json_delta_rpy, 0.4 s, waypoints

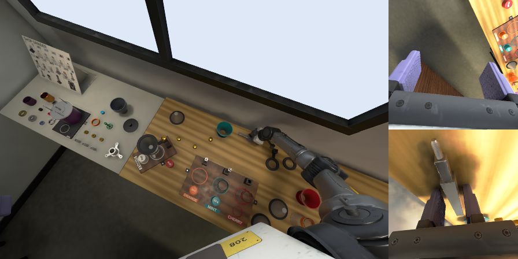R 373 -475 18, 25 23 -94, -68 73 0, 30. L 313 410 622, 0 0 -100, 0 -100 0, 94. Base. Head -20 69. Camera 212 -19 962, 34 -12 -93, -34 -94 0

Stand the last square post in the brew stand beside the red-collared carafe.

{"right": {"position": {"x": 0.2, "y": -0.1, "z": 0.1}, "rotation": {"roll": 0.1, "pitch": 0.2, "yaw": 0.0}, "grip": 0.01}, "left": {"position": {"x": 0.1, "y": 0.0, "z": 0.1}}, "head": {"pan": 0.1, "tilt": 0.0}}
